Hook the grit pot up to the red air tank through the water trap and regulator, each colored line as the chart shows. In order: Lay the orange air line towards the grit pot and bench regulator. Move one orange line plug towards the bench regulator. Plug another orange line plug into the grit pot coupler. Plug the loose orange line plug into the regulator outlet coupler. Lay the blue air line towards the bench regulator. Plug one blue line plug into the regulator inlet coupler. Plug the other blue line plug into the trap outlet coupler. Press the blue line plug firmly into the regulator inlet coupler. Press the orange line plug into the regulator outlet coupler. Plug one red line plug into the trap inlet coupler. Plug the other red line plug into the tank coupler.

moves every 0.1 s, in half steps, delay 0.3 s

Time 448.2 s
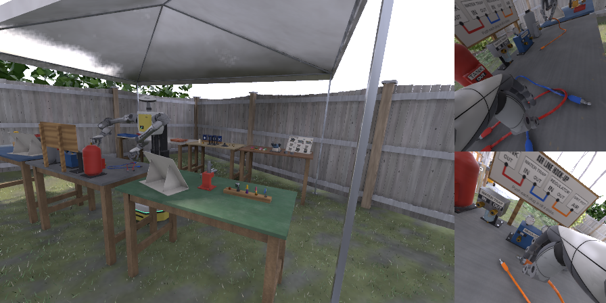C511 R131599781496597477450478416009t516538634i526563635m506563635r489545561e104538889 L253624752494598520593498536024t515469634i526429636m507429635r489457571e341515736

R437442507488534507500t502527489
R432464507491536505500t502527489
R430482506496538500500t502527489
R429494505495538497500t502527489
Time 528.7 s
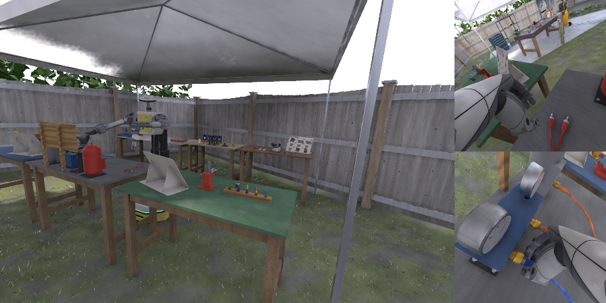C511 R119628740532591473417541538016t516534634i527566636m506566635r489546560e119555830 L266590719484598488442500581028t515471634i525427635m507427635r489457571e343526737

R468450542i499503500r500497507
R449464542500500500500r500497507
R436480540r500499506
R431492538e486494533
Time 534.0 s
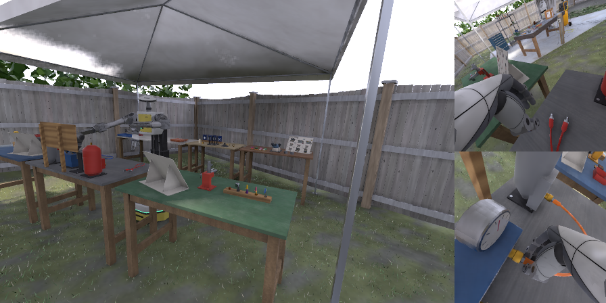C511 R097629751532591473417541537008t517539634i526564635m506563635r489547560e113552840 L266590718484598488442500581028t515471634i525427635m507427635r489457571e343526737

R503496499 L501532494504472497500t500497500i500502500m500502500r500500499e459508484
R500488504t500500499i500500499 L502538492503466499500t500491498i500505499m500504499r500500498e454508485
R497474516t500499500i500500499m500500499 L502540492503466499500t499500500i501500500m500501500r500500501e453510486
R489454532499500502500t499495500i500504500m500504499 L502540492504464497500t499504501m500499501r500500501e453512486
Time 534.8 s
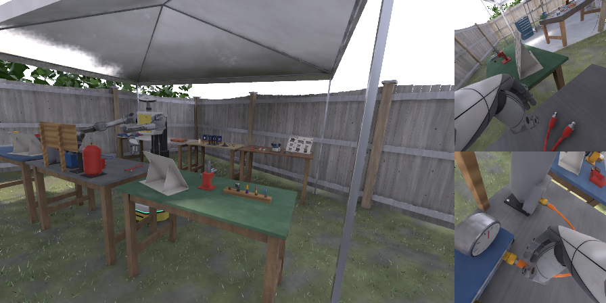C511 R095622755530591472416539537017t516534634i526568635m506568635r489547560e111550844 L266603715491599487416500554023t515468634i526429635m507430635r489456571e331529733

R446456571508490529500r500499505 L501540489504464500500e459510493
R445458573507490532500r500499504 L501540489504466500500e462512495
R446460576507490532500 L503540490504466500500e468518498
R446460576507490532500 L504536491504468502500
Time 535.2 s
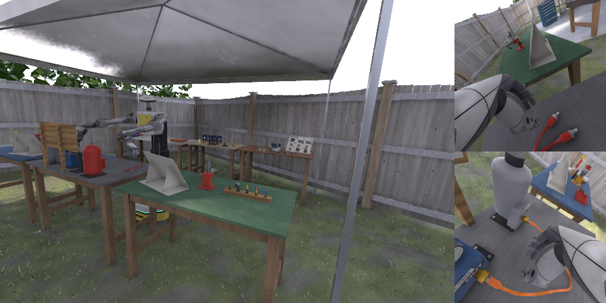C511 R085610769517596477409524534028t515529633i525573635m507573635r489544568e105540856 L266612713495599489404499529025t515470634i525428636m507429636r489456571e323530731

R446460574507488532500 L503532493502472501500
R446460574504488533500 L503524493502478501500
R446462574504488533500 L502514496502486501500
R448462575504490533500 L503508499500492500500
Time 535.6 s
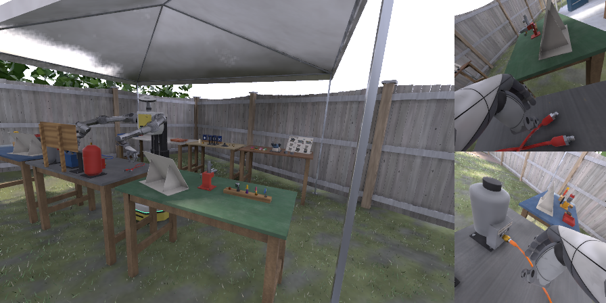C511 R071602785495598482404500527028t515529634i525573635m507573635r489544571e101530870 L266621711498600491400498505025t515470634i525428636m507429636r489456571e317534731

R449462573502490532500
R452464568501488530500
R460470556501490525500
R470478543499494520500
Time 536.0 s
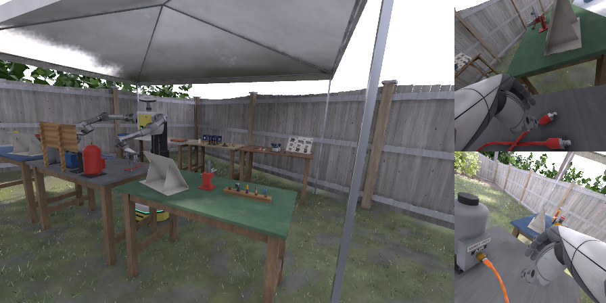C511 R058594801473595484405476518028t515529634i525573635m507573635r489544571e101519884 L266624710499600492400499495025t515470634i525428636m507429636r489456571e315538731

R481484531500496513500
R492490516500496509500
R498494508
hold
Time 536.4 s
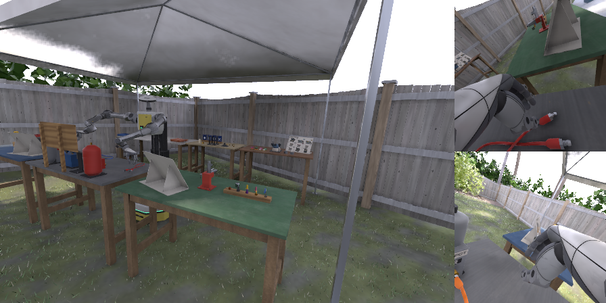C511 R049589812458589482409460512028t515529634i525573635m507573635r489544571e103511894 L266624710499600492400499495025t515470634i525428636m507429636r489456571e315538731

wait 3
L504500500
L506500501
hold
hold
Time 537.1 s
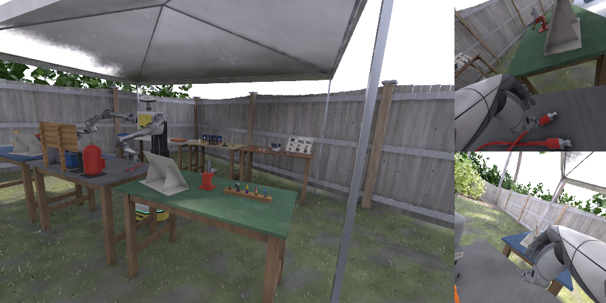C511 R048588814456588481410457511028t515529634i525573635m507573635r489544571e104510896 L266624710499600492400499495025t515470634i525428636m507429636r489456571e315538731

hold
L503514499502498501500t500502500i500498500m500497500
L502532496
L503544495i500499500m500498500
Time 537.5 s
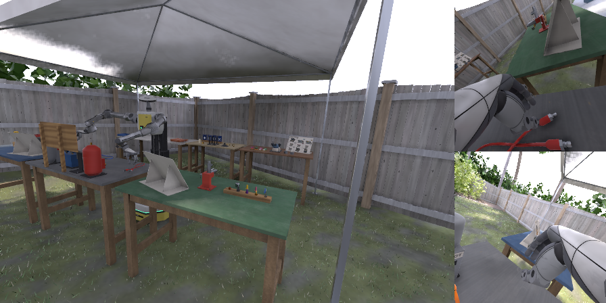C511 R048588814456588481410457511028t515529634i525573635m507573635r489544571e104510896 L267624710499600492400499495025t515470634i525428636m507429636r489456571e315538731

L502550496499500502500
L502552496499498502500
L502548496
L503538499
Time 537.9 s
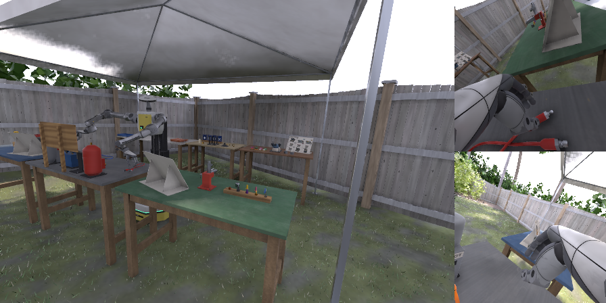C511 R048588814456588481410457511028t515529634i525573635m507573635r489544571e104510896 L267632709499600493400498494029t515472634i525427636m507427636r489456571e313541732

L502526501
L502512501
hold
hold
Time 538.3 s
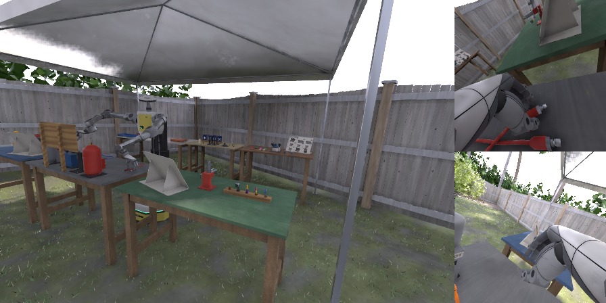C511 R048588814456588481410457511028t515529634i525573635m507573635r489544571e104510896 L266641708499600493400498493029t515472634i525427636m507427636r489456571e310547733

hold
Lt501495500i500504500m500503501
Lt501494500i500505500m500504501
Lt501494500i500505500
Lt501495500i500506500m500505500
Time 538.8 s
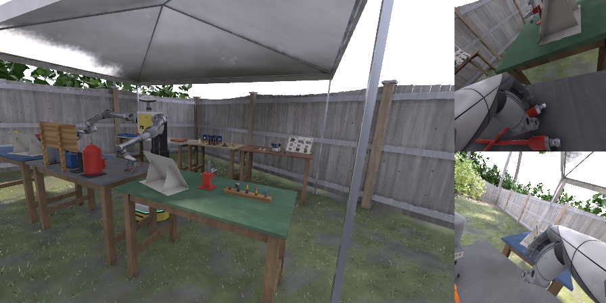C511 R048588814456588481410457511028t515529634i525573635m507573635r489544571e104510896 L267642708499600492400498493028t515472634i525427636m507427635r489456571e310548734

Lt501495500i500505500m500505500
Lt500500499i500501500m500505500
Lt500500499m500504500
Lt501492498i499505498m500501499
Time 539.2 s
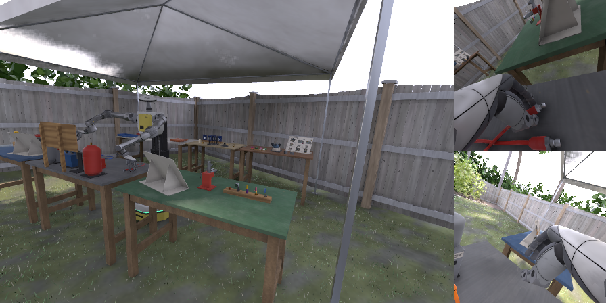C511 R048588814456588481410457511028t515529634i525573635m507573635r489544571e104510896 L267642708499600492400498493017t516465635i526433636m507432635r489456571e310548734

Lt502480495i499511497m500505498r500500497
Lt503471490i498515495m499510496
L502490501t503471488i497516494m499512495r500500497
L502472501t503472488r500500497
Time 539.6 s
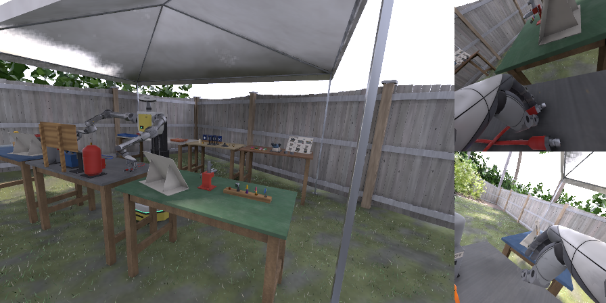C511 R048588814456588481410457511028t515529634i525573635m507573635r489544571e104510896 L267642708499600492400498493014t516465634i526434635m507434634r489456571e310548734

L491446505496502503500t503472488r500500497
L470428512493506505500t503473489r500500497
L447430519489508508500t503473489r500499497
L423446525484510510500t503473489r500499497
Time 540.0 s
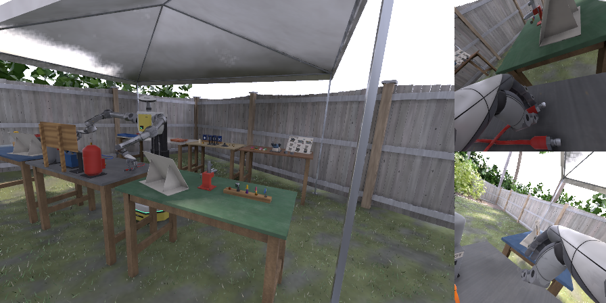C511 R048588813456588481410457511028t515529634i525573635m507573635r489544571e104510896 L266638708498600492400498493012t516462634i525434636m507434635r489456567e311547733

L408464529483514512500t502473489r500499497
L404472529482514514500t502473489
L405474527481512515500t502473488r500499498
L406474528483514516500t502473489
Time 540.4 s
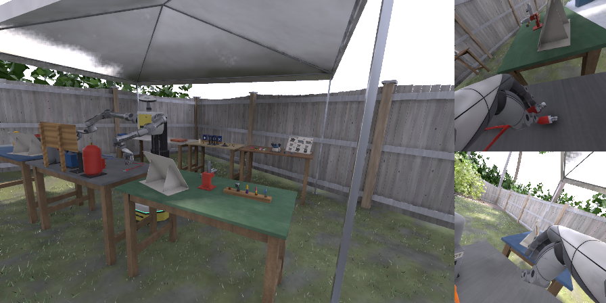C511 R048588814456588481410457511028t515529634i525573635m507573635r489544571e104510896 L252625712491598482400491501012t516462634i525435636m507434635r489455563e308540731

L404476529490514515500t502473489r500498499
L404478529495514515500t502473489
L403480526502516514500t502473489
L404482525509518513500t502473489
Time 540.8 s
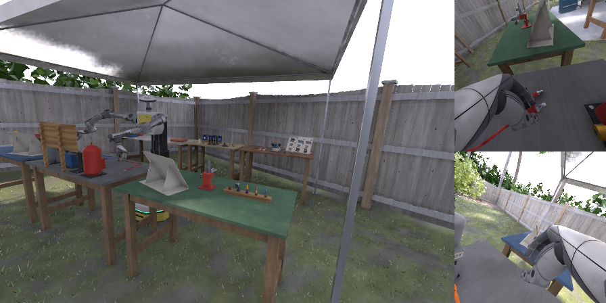C511 R048588814456588481410457511028t515529634i525573635m507573635r489544571e104510896 L230619717478593472403481513012t516462634i525435636m507434635r489454560e296538731

L402484524514520511500t502473489
L402484524517522510500t502473489e438508519
L401484521517522510500t502473489
L403486517517522510500t501473489
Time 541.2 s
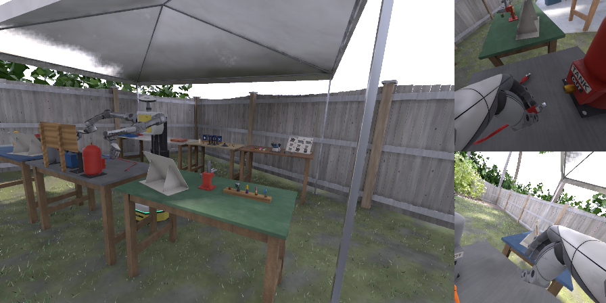C511 R048588814456588481410457511028t515529634i525573635m507573635r489544571e104510896 L208616723466592479407471524012t516462634i525435636m507434635r489453560e282538733

L411486504514520509500t501473489m499513494
L426488487510514507500t501473489
L451492477506508505500t501473489
L476496475503504504500t501473489
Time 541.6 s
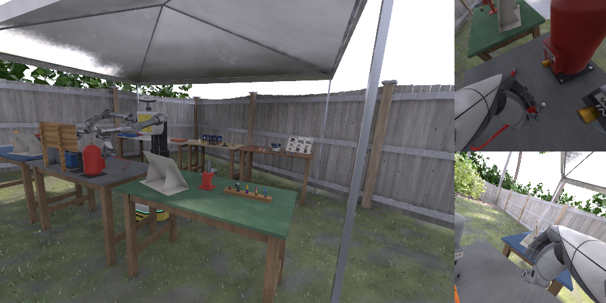C511 R048588814456588481410457511028t515529634i525573635m507573635r489544571e104510896 L186613728459591497414462534012t516462634i525435636m506434635r489453560e269538738

L494498480t501473489
L501498489t501473489
Lt501473489
L503498499t501473489
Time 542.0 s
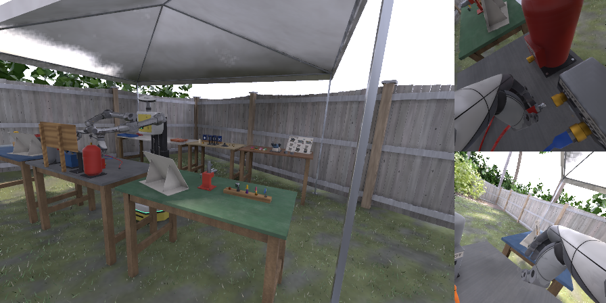C511 R048588814456588481410457511028t515529634i525573635m507573635r489544571e104510896 L176612723457590503417459537012t516462634i525435636m506434635r489453560e259537742

Lt500473489
Lt500473489
Lt500473489
L502498501t500473489
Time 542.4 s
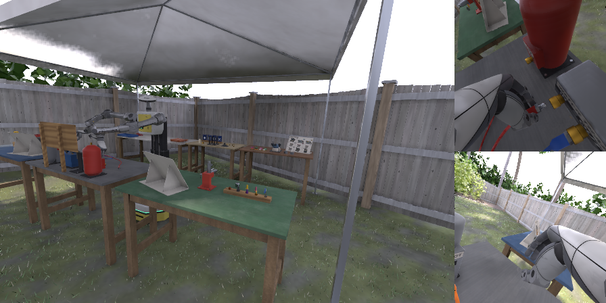C511 R048588814456588481410457511028t515529634i525573635m507573635r489544571e104510896 L176612722457590503417459537012t516462634i525435636m506434635r489453560e259537742

L497498501503500499500t500473489
L495498497t500473489
L492498494503500499500t500473489
L493498492503500499500t500473489
L497498492t499473489
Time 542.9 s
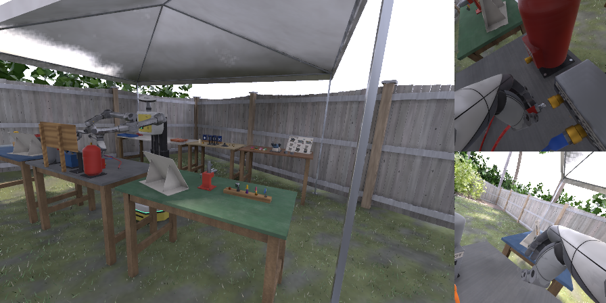C511 R048588814456588481410457511028t515529634i525573635m507573635r489544571e104510896 L175612722457590504417459537012t516463634i525435636m506434635r489453560e258537742

L500498491t499473489
L500498491t499473489
L499498493t499473489
Lt499473489
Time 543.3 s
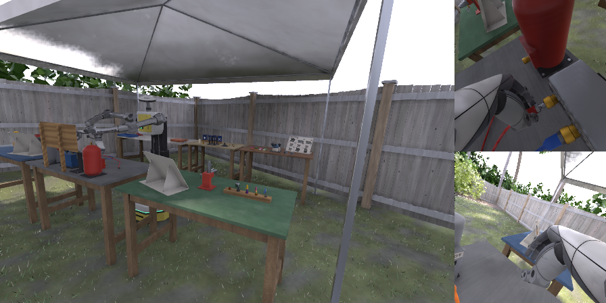C511 R048588814456588481410457511028t515529634i525573635m507573635r489544571e104510896 L173612720458590505416459536012t516463634i525435636m506434635r489453560e255537744

Lt499473489
Lt499473489
Lt499473489
L503496495t498473489
L499496488t498473489
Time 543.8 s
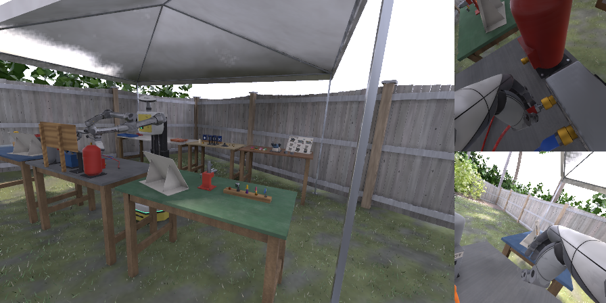C511 R048588814456588481410457511028t515529634i525573635m507573635r489544571e104510896 L173613719458590505416459536012t516463634i525435636m506434635r489453560e254537745

L495496482t498473489
L495498482t498473489
L494496480t498473489
L493496477t498473489
L494498480t503472488m500511495
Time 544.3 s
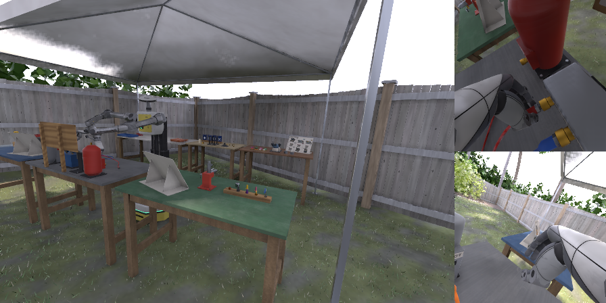C511 R048588814456588481410457511028t515529634i525573635m507573635r489544571e104510896 L172613718458591505416459536012t516463634i525435636m506434635r489453560e253537746

L497496483t503472488
L498496486t503472489
L500496491t503472489
L502498496t503472488
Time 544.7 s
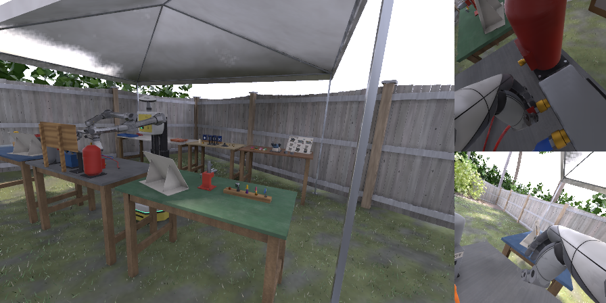C511 R049588814456588481410457511028t515529634i525573635m507573635r489544571e104510895 L171613716458591506416459536012t516463634i524435636m505434635r489453560e250537747

L504498500t503472488
L504496502t503472488
Lt503472489
Lt503472489
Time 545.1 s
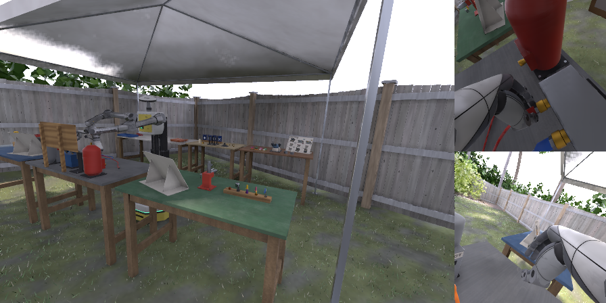C511 R048588814456588481410457511028t515529634i525573635m507573635r489544571e104510895 L171613716458591505416459536012t516463634i524435636m505434635r489453560e251537747

Lt503472488
Lt503472488
Lt501485495i499508497m500506497
L503496499t500500501i500501500m500501500
